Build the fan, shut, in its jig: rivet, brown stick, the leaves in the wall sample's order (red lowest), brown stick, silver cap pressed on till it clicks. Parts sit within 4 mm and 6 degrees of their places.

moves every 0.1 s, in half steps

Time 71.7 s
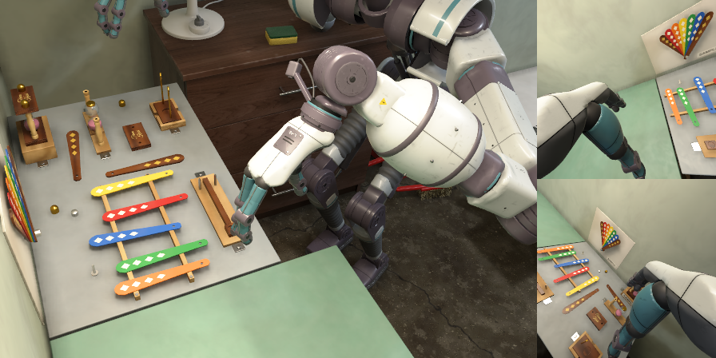C543 R436651538500600499430499429119t521486652i530630654m506630655e471579670 L512667410500600500570500571119t522514652i530370654m506370654e630671422

hold
B500502501
B500506502
B500511504
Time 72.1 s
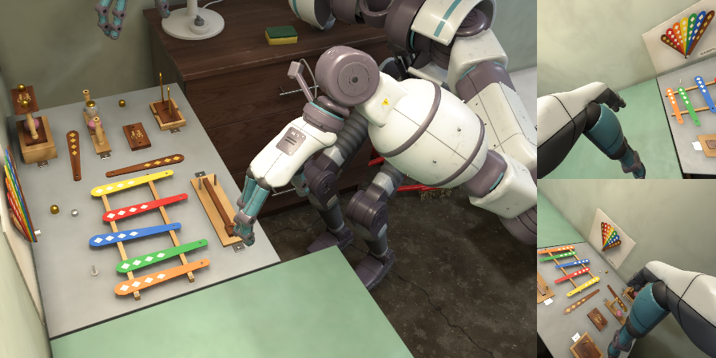C543 R437651537500600499430499429119t521486652i530630654m506630655e472579669 L513667409500600500570500571119t522514652i530370654m506370654e631671421

B500516507
B500522509
B500527510
B500530511
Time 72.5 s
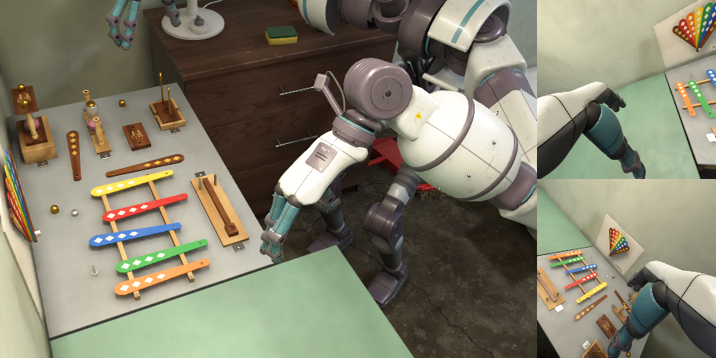C543 R446651525500600499432499427119t521486652i530630654m506630655e476579660 L525667400500600500568500573119t522514652i530370654m506370654e641671416

B499533513
B499535514
B499536515
B500536515
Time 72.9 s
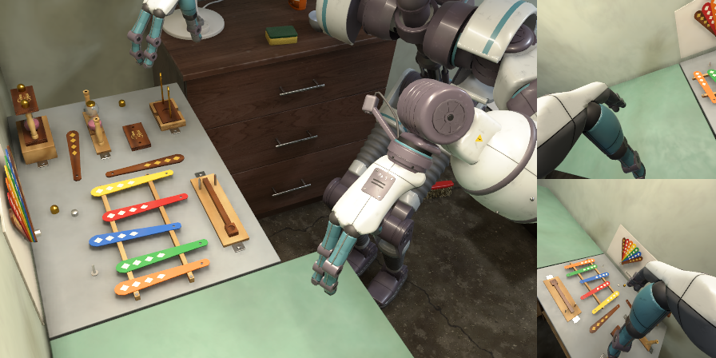C543 R460651508500600499435499424119t521486652i530630654m506630655e485579645 L545667387500600500565500576119t522514652i530370654m506370654e659671408

B500536514
B500534513
B499532513
B499529512
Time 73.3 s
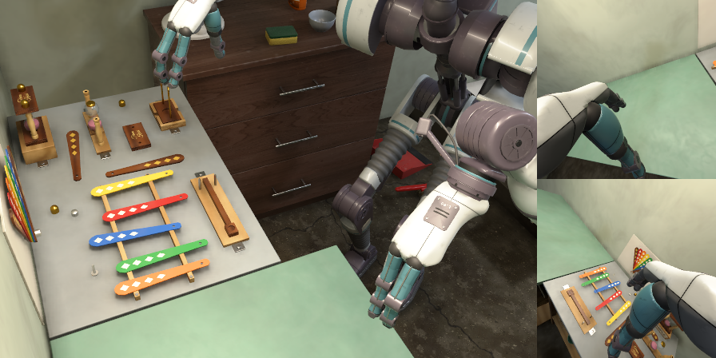C543 R474651492500600499438499421119t521486652i530630654m506630655e493579630 L564667374500600500562500579119t522514652i530370654m506370654e678671400

B500525510
B500520508
B500515506
B500509504
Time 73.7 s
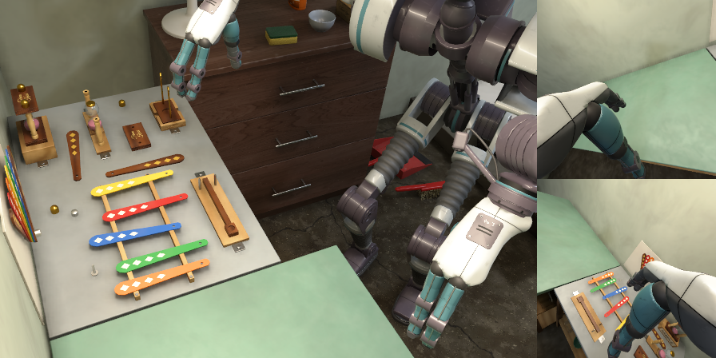C543 R483651484500600499440499420119t521486652i530630654m506630655e499579621 L575667368500600500560500580119t522514652i530370654m506370654e689671396

B500504501
hold
hold
hold
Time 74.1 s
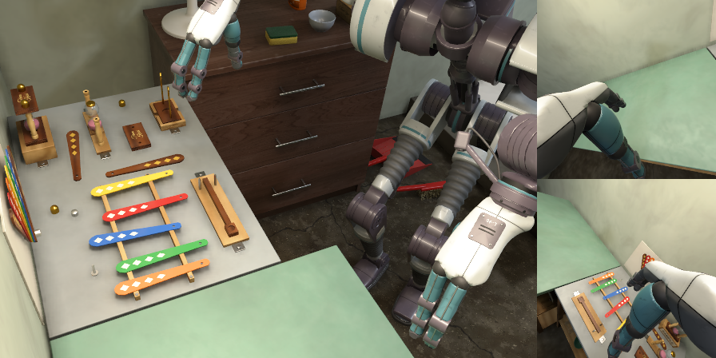C543 R483651484500600499440499420119t521486652i530630654m506630655e500579620 L575667368500600500560500580119t522514652i530370654m506370654e690671395

hold
hold
Rm500499500
Ri498500500m500485501
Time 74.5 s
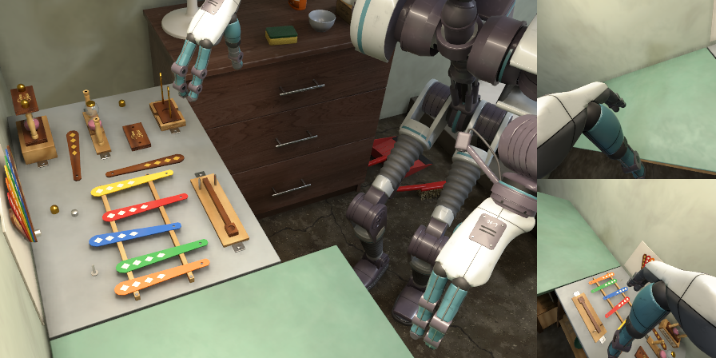C543 R483651484500600499440499420119t521486652i530630654m506629655e500579620 L575667368500600500560500580119t522514652i530370654m506370654e690671395

Ri495500500m500447484
Ri493500499m502431455
Ri494500499m503448446
Rm502479462
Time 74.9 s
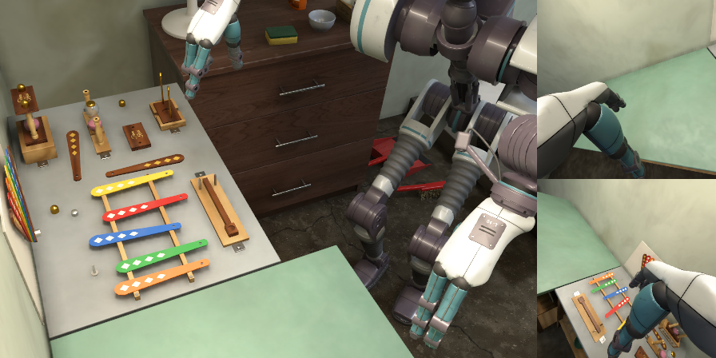C543 R483651484500600499440499420086t521486652i522629653m508556606e500579620 L575667368500600500560500580119t522514652i530370654m506370654e690671395

Rm501495484
Rm500498492
Rm500500494
hold
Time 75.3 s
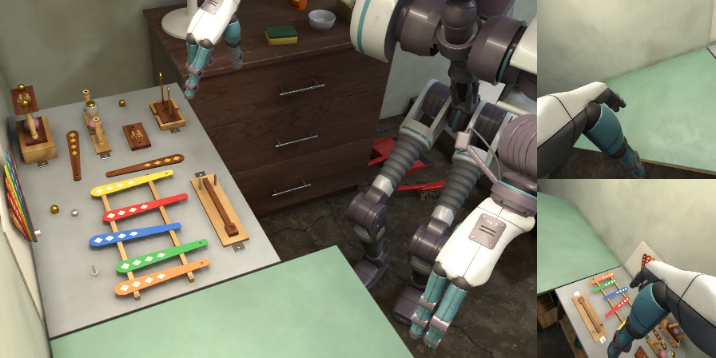C543 R483651484500600499440499420085t521486652i522629653m508554593e500579620 L575667368500600500560500580119t522514652i530370654m506370654e690671395

hold
R496502496t500502500i500491502
R492506492t500505501i500488502
R487512485502500502500t500508501i500487501
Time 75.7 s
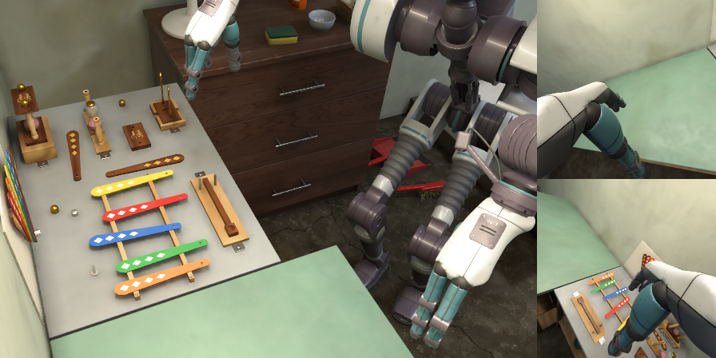C543 R482652483500600499440499420077t522490653i522619654m508555593e499579619 L575667368500600500560500580119t522514652i530370654m506370654e690671395

R481516479502498504500t500509501i500489500
R475522471502498504500t500510500i500490500
R466528464502498504500t500510500i500490498
R460532456504498504500t500511500i500489493
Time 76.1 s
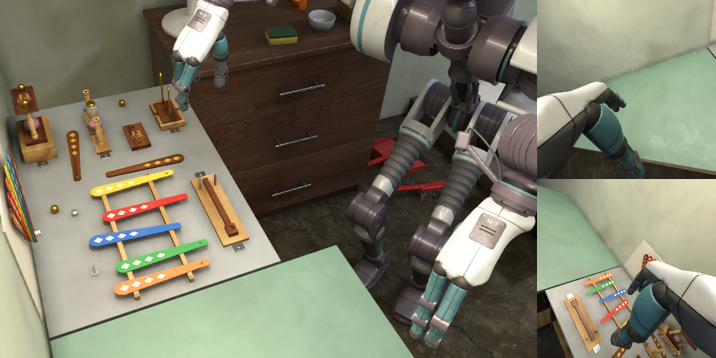C543 R476657476497600501441500419056t522503653i522604653m508555593e497577611 L575667368500600500560500580119t522514652i530370654m506370654e690671395

R456536452504498506500t500510500i501490487
R454538450502496508500t500510497i502491484e465516442
R454538450502496506500t501510490i503492489e459528444
R452538452502498506500t502511483i502491494e463528444
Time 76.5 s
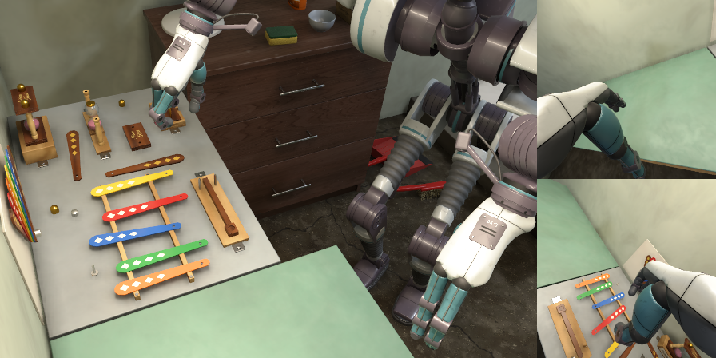C543 R465665465493600505443500418036t523517647i525591636m508555593e491579597 L575667368500600500560500580119t522514652i530370654m506370654e691671395

R454538450502498506500t502509483i502490498e461534444
R454536450502498508500t501508490i501490500e467530443
R454538450502496508500t500509496i500495500e467534443
R454538450502496508500t500509499i500495500e467538445
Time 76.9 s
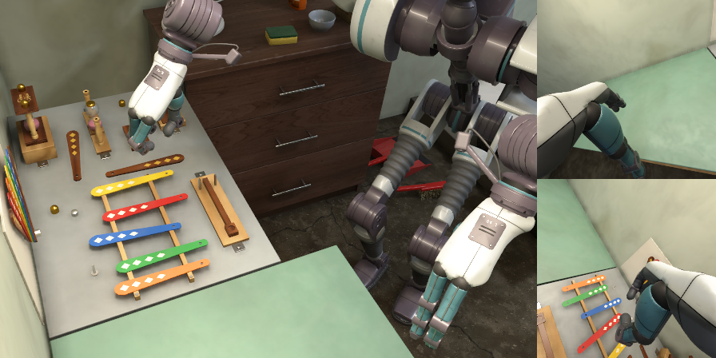C543 R455673455489599508445500417019t524529633i526581635m508555593e483586585 L575667368500600500560500580119t522514652i530370654m506370654e690671395

R454538450502498506500t500507500e473534443
R454538450502498506500t500507500e471540445
R454536450502496508500t500500499i500498499e475540445
R454536450502496508500t501505498i502492497m500500498e479538445
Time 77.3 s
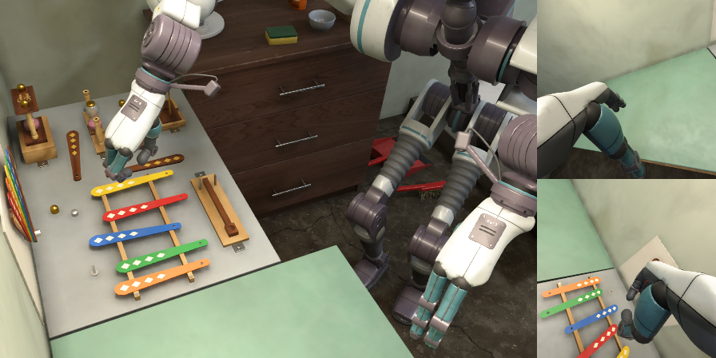C543 R445681444484598510446500416011t524535633i526577635m508554592e478594572 L575667368500600500560500580119t522514652i530370654m506370654e690671395

R454536450502498508500t500499500i500499500m500500501e476548447
R454536450502498506500t500503501i500502501m500500501e478548447
R454540452504496506500t500501500i499501501m500500501e478554449
R456542450502496508500t501507497i501493497m500500496e480556449
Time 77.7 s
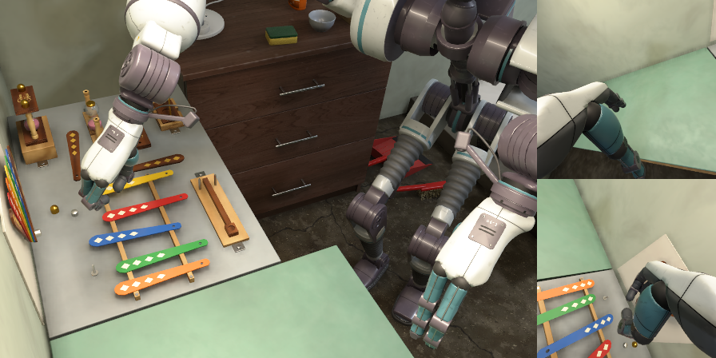C543 R435689433480597513448501415007t524538633i527576635m508554593e473604560 L575667368500600500560500580119t522514652i530370654m506370654e690671395

R456546452502498508500t500501500i500501500m501500500e482560451
R462552458502498506500m500500501e488552453
R466560466500498506500i499505502e488552463
R475564473500498506500e487556473
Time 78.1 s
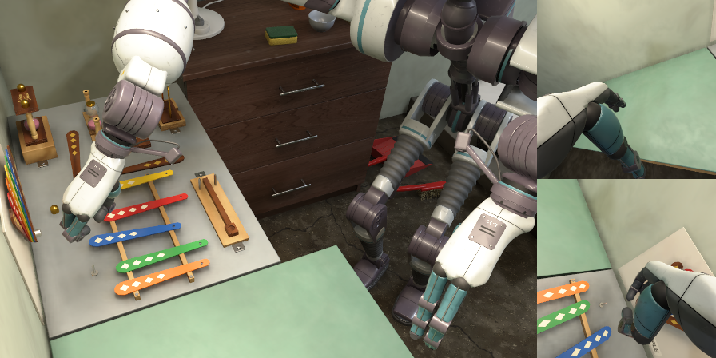C543 R427701425476596515449501414007t524539633i526577635m508554592e470616550 L575667368500600500560500580119t522514652i530370654m506370654e690671395

R481568481500498504500e489552474
R489564488e493538478
R496558492
R498548498
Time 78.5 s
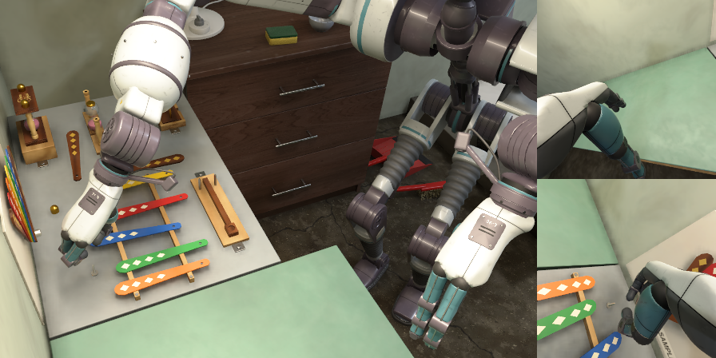C543 R424714422475596515450500414007t524538633i526577635m508554593e468625545 L575667368500600500560500580119t522514652i530370654m506370654e690671395

R500538500
R500526502
R500516500
hold
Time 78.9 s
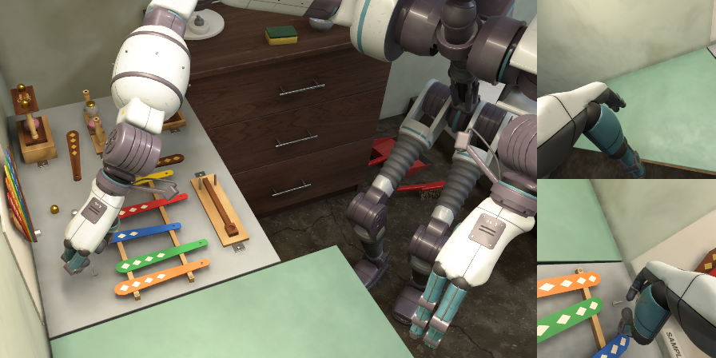C543 R424719422475596515450500414007t524538633i526577635m508554593e468628544 L575667368500600500560500580119t522514652i530370654m506370654e690671395

R500502500
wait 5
R500502498
R500504496
R498506494e498512496
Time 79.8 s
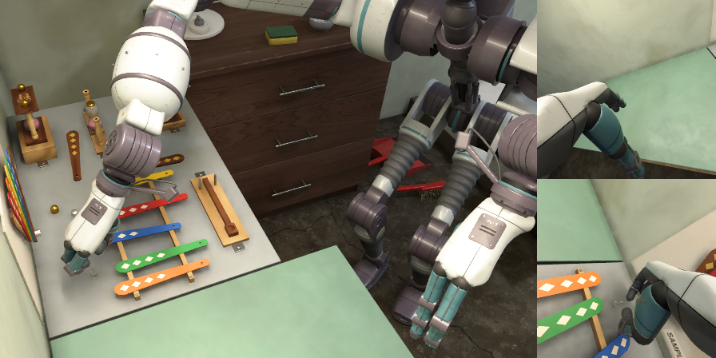C543 R424720422475596514450500414007t524538633i526577635m508554593e468628543 L575667368500600500560500580119t522514652i530370654m506370654e690671395

R498508490e496522494
R498514490e496526492
R498518494e496524494
R500520496e498516496
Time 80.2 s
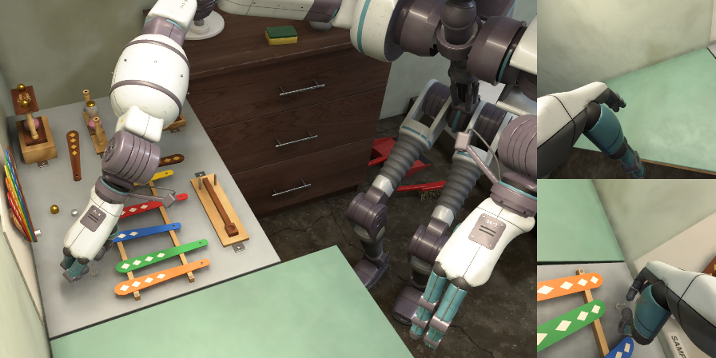C543 R424723420475596515450500414007t524538633i526577635m508554593e467633542 L575667368500600500560500580119t522514652i530370654m506370654e690671395

R500518498e498514496
R500520502e498512498
R500512500
hold
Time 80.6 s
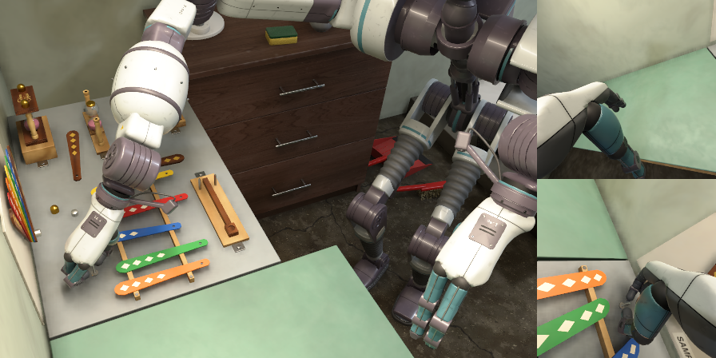C543 R424726420475596514449500414007t524538633i526577635m508554593e467635542 L575667368500600500560500580119t522514652i530370654m506370654e691671396

hold
R500500500
Rt500505500i501497500
Rt500507500i501495500
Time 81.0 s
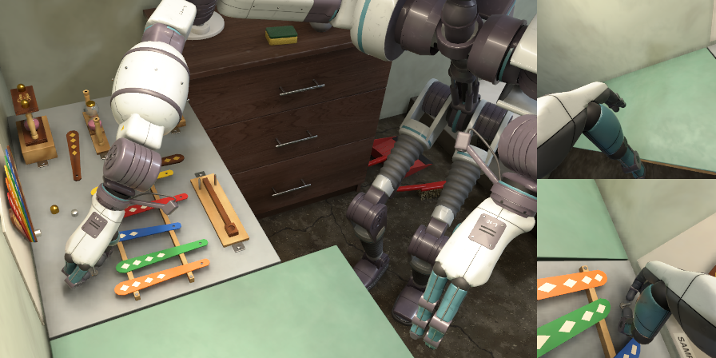C543 R424726420475596514450500414004t524541633i527576635m508554593e467635542 L575667368500600500560500580119t522514652i530370654m506370654e691671396

hold
Ri500495500
Rt500502500i500495500
Rt499502500i500495500
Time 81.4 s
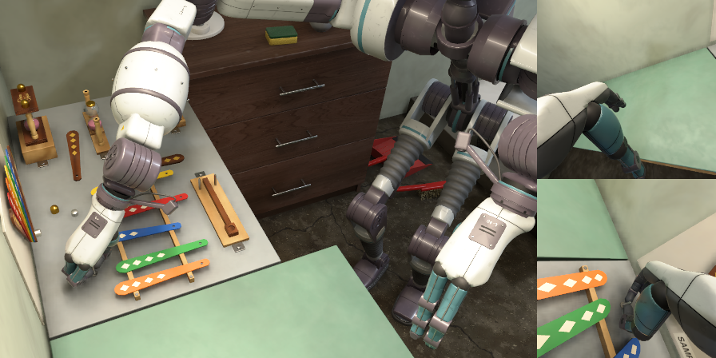C543 R424726420475596514450500414000t524546633i527570635m508554593e467635542 L575667368500600500560500580119t522514652i530370654m506370654e691671396

Rt500503500i501495500
Rt500499500i500499500
Rt501501498i501498498m500500499
Rt501503498m500499496
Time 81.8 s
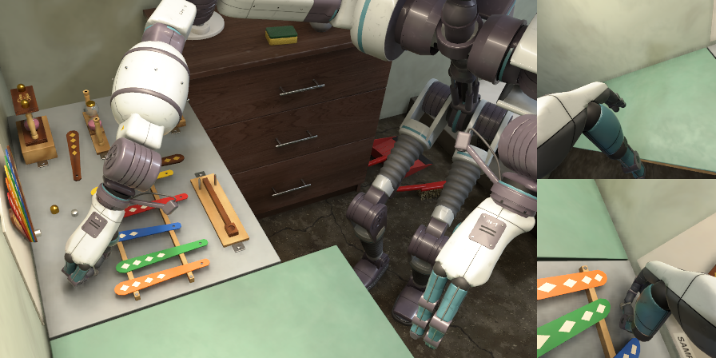C543 R424726420475596514450500414000t524546633i528568635m508554592e467635542 L575667368500600500560500580119t522514652i530370654m506370654e691671396

Ri500497498
Ri500498499m500500496
Rt500503499m500500496
Rm500500496
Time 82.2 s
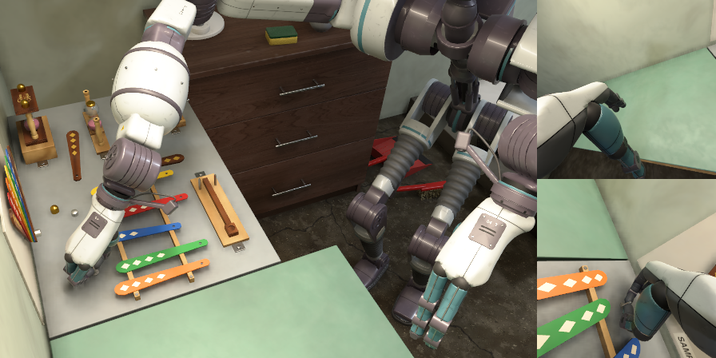C543 R424726420475596514450500414000t524547633i528568635m508554586e467635542 L575667368500600500560500580119t522514652i530370654m506370654e691671396

Rm500500496
R500494500m500500496
R500484500
R502468502m500501498
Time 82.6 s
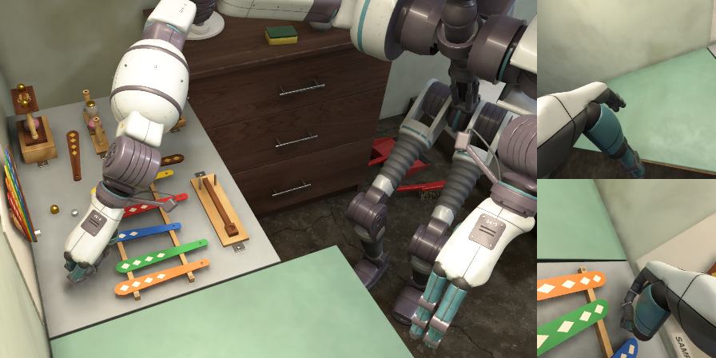C543 R424724420475596515450500414000t524547632i528568635m508554582e467634542 L575667368500600500560500580119t522514652i530370654m506370654e691671396

R508456504500502500500
R522458509498506498500
R541476518496512496500
R561490529496518496500
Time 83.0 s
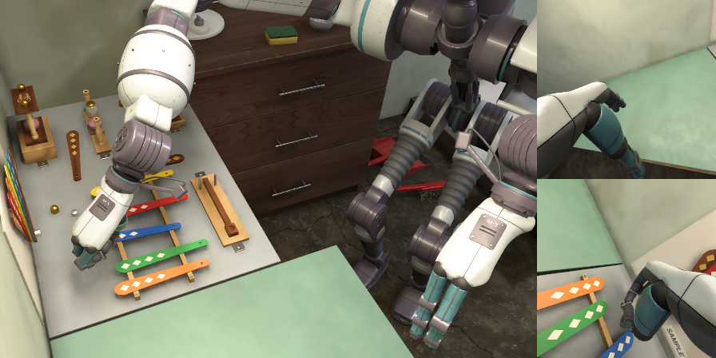C543 R431717423477596514444499417000t524547632i528568635m508555581e467629546 L575667368500600500560500580119t522514652i530370654m506370654e691671396

R582498538494522494500
R596498544490526494500e494492538
R602500547490528494500
R604500547490528494500
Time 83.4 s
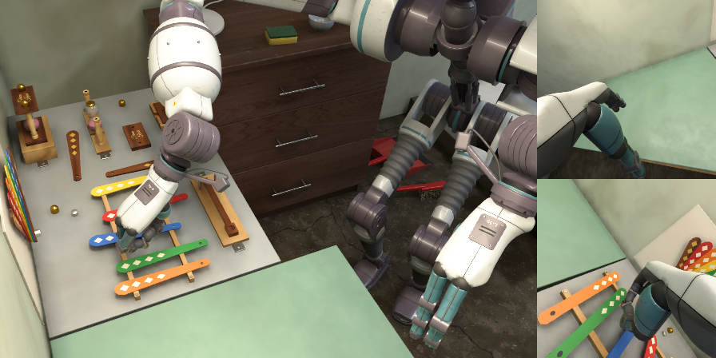C543 R451717432483598510429495429000t524547632i528568635m508555581e466627554 L575667368500600500560500580119t522514652i530370654m506370654e690671395

R604498547490528494500
R604500547490530494500
R604500547490530494500e500498504
R604502545490528496500e500502496
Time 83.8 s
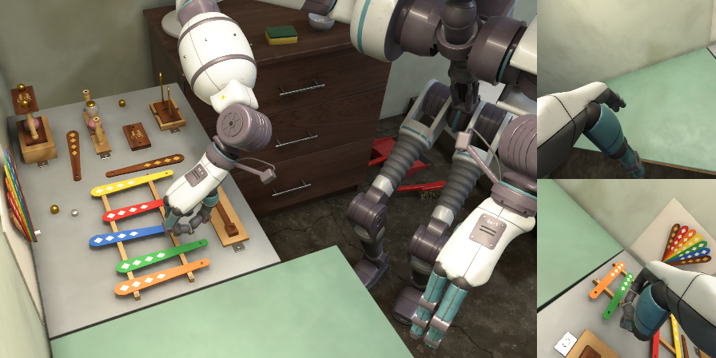C543 R474717442488599503416492446000t524547632i528568635m508555581e466625557 L575667368500600500560500580119t522514652i530370654m506370654e690671395

R598506544492524498500
R584510538494520498500
R563516529494516498500
R541516518496512498500
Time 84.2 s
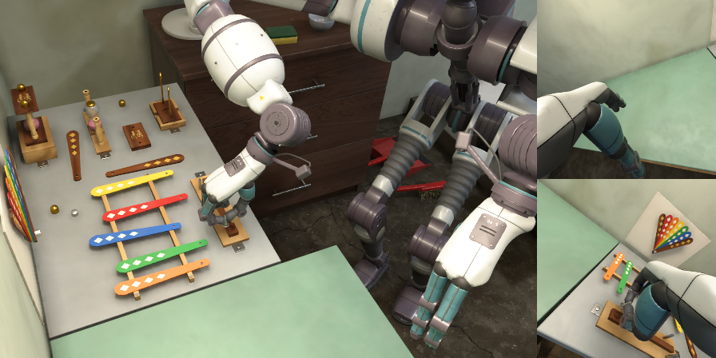C543 R490719449489599498409489459000t524547632i528568635m508555581e466625554 L575667368500600500560500580119t522514652i530370654m506370654e690671395

R520514507
R508508502
hold
hold
hold
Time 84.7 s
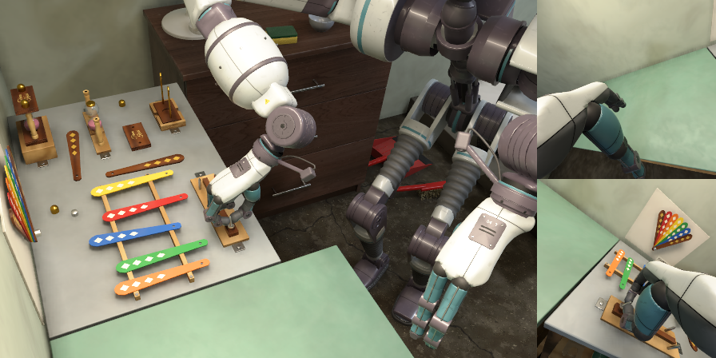C543 R491720450489599499409490460000t524547632i528568635m508555581e466626553 L575667368500600500560500580119t522514652i530370654m506370654e690671395

hold
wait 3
R502504500500502502500
R502506502500502504500
R504508502500502506500
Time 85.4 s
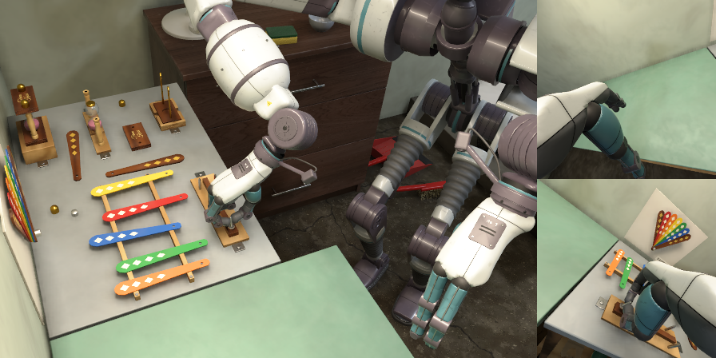C543 R492721450487599499409488461000t524547632i528568635m508555581e466626551 L575667368500600500560500580119t522514652i530370654m506370654e690671395

R504508502500502506500
R502508502502502504500
hold
R498504502
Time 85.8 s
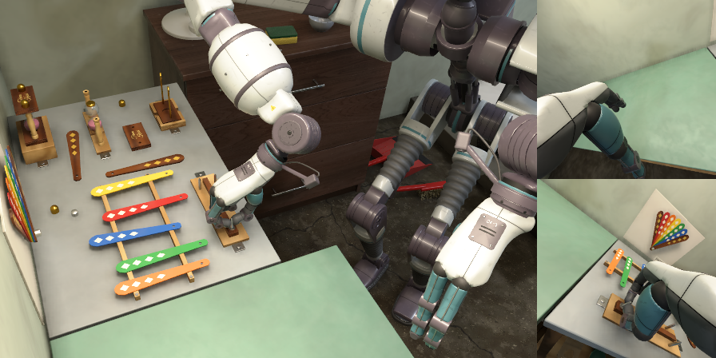C543 R492722450485599500408486462000t524547632i528568635m508555581e467626549 L575667368500600500560500580119t522514652i530370654m506370654e690671395

R498502506
R498502506502500502500
R498500502508500504500
R502500496518500509500e510494461
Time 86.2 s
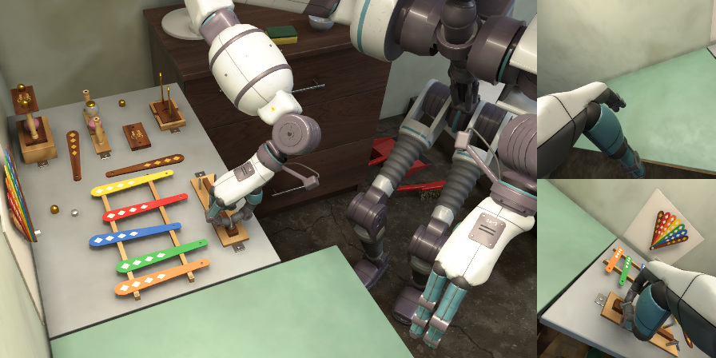C543 R491723452483598504409486462000t524547632i528568635m508555581e467626548 L575667368500600500560500580119t522514652i530370654m506370654e690671395

R504500492525500513500e513504445
R505502488527500513500e513516441
R504502490525500511500t501502499e515512445
R502500496516500507500t500501500i500499500
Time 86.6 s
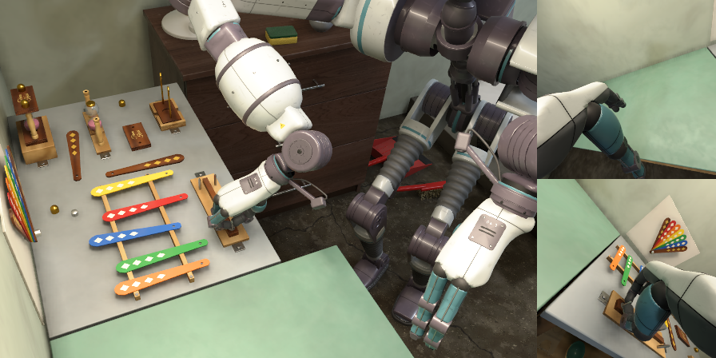C543 R492723450475594522410485459000t524547632i528568635m508555581e470628537 L575667368500600500560500580119t522514652i530370654m506370654e690671395

Rt500499500i500501500
hold
Rt500499500i500501500
Rt500499500i500501500
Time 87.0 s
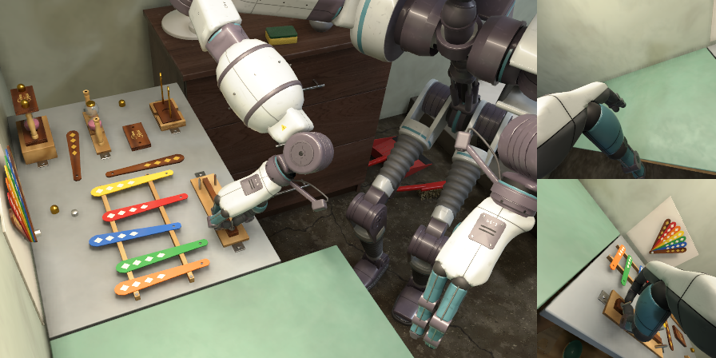C543 R492723451474594523410485459000t524546633i528569635m508555581e471627535 L575667368500600500560500580119t522514652i530370654m506370654e690671395

Rt500496500i499503500
Rt500493500i499508500m500499503
Rm500500507
Rm500500508
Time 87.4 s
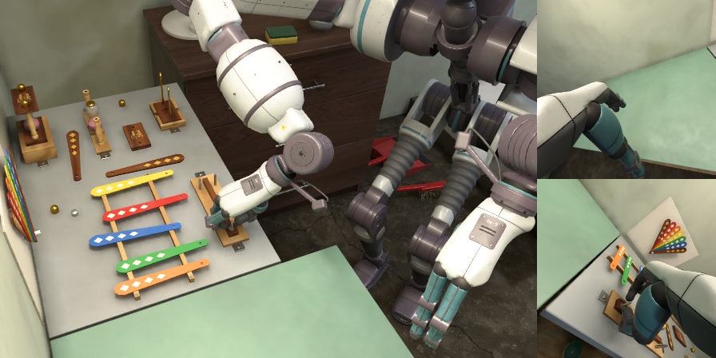C543 R492723450474594523410485459006t524539633i527577635m508554586e471627535 L575667368500600500560500580119t522514652i530370654m506370654e690671395

Rm500500507
Rm500500505
hold
hold
hold
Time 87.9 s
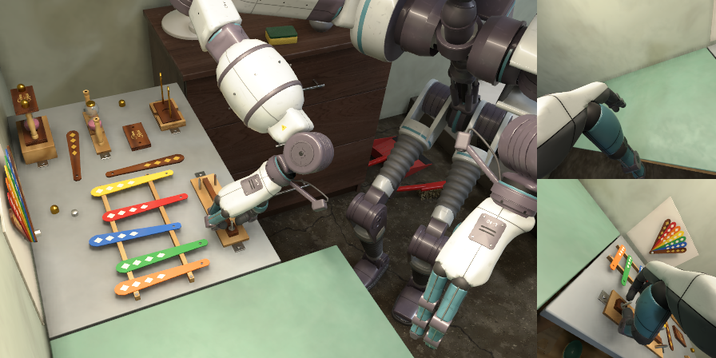C543 R492723450474594523410485459007t524538633i527577635m508554592e471627535 L575667368500600500560500580119t522514652i530370654m506370654e690671395

R500484500
R498464500t500499501i499502500
R494436502t500497501i499504500
R486418509500500498500
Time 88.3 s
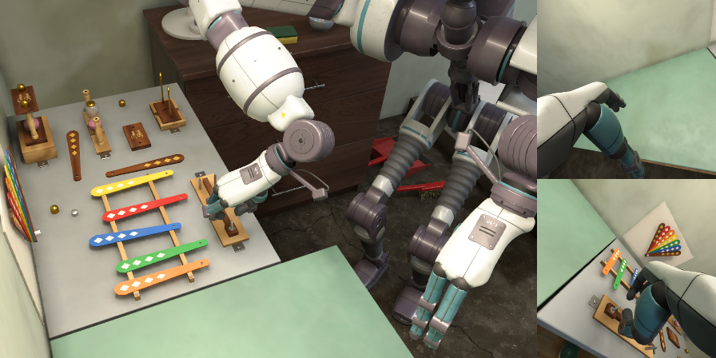C543 R491713451474594522410485459010t524537633i526580635m508554592e471623538 L575667368500600500560500580119t522514652i530370654m506370654e690671395

R467410518498502496500e493462564
R447422528496502496500e486478583
R426450539496502494500e479498599
R410478548496502492500
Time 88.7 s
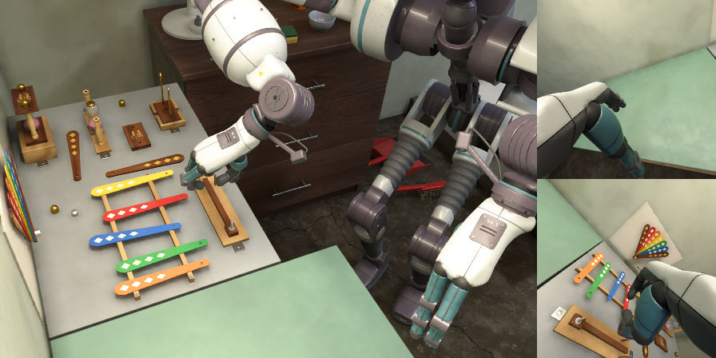C543 R479699457478595520409487460012t524536634i526581635m508554592e468618555 L575667368500600500560500580119t522514652i530370654m506370654e691671395

R400494553494502492500
R400498555492502492500
R401498557492502494500e489534609
R401500557494502494500e493540602
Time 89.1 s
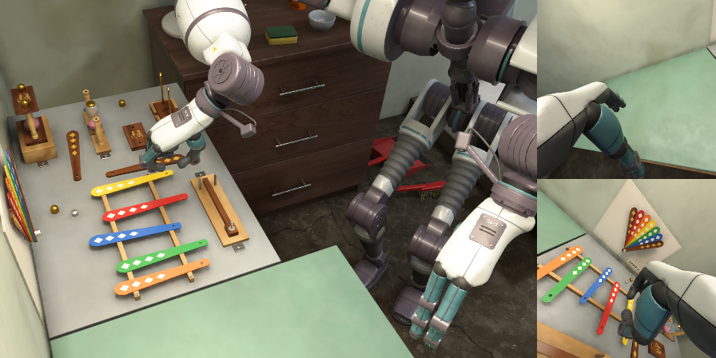C543 R457698469484597515408491462012t524536634i526581635m508554592e465623579 L575667368500600500560500580119t522514652i530370654m506370654e691671395

R398500555494502492500e498536596
R398500555492504492500e502536590
R400500555492504494500e506534580
R401502557492502494500e507536572
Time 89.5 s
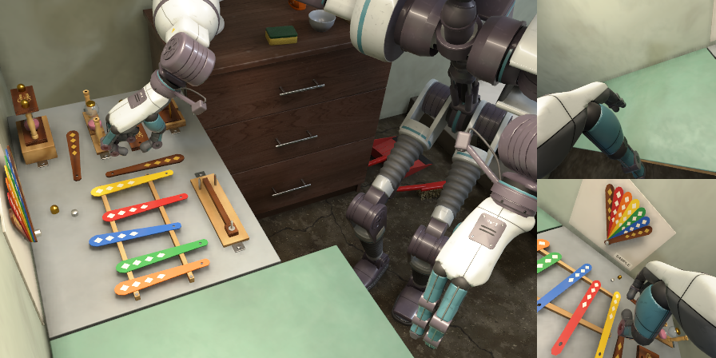C543 R436699480490599510407494464012t524536634i526581635m508554592e465631598 L575667368500600500560500580119t522514652i530370654m506370654e690671395

R400504555492502494500e509534568
R398510555492502494500e509532556
R401530557494504492500e508534548
R400548555492504492500
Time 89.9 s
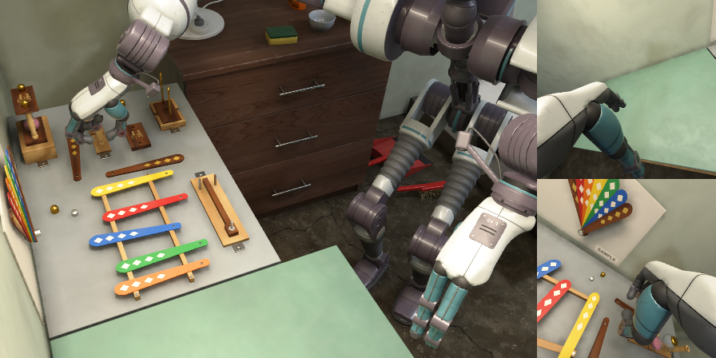C543 R414703492496600505406498467012t524536634i526581635m508554592e467638610 L575667368500600500560500580119t522514652i530370654m506370654e691671396

R406566552492502494500
R414574548492502496500
R432578539494502498500
R449574528496502498500
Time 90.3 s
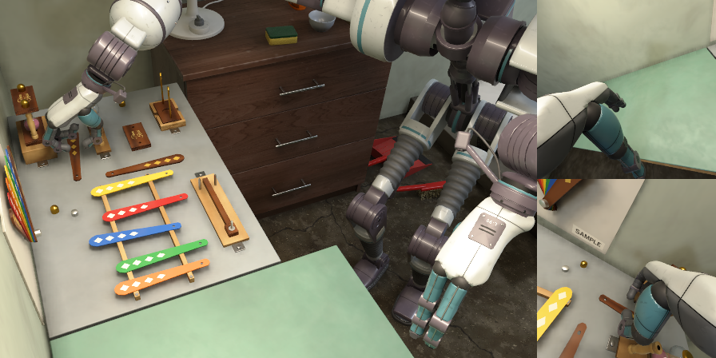C543 R397718501500600501405500468012t524536634i526581635m508554592e467644615 L575667368500600500560500580119t522514652i530370654m506370654e690671395

R473552513
R488532505
R498514500
R500506500
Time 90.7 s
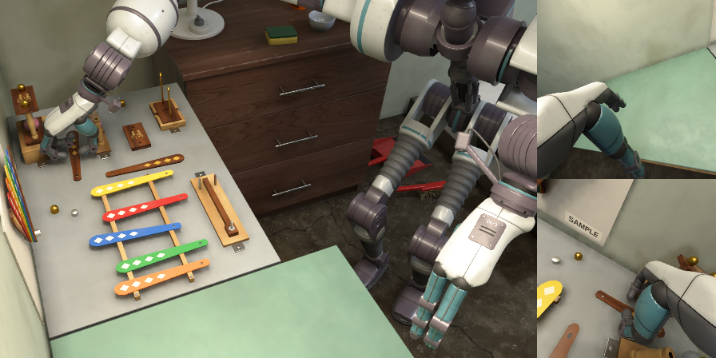C543 R395724503500600500405500468012t524536634i526581635m508554592e467645614 L575667368500600500560500580119t522514652i530370654m506370654e690671395

hold
Rm500500501
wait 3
R500504500
R502510500
